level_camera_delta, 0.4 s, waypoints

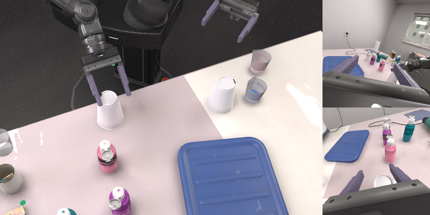R -115 857 648, 34 64 -69, -90 0 -44, 82. L 211 712 804, -52 7 -85, -85 -5 52, 110. Camera 1753, 3 81 58, 100 -4 0

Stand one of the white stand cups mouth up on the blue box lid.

R476508527502503500494 L500500500500500500500
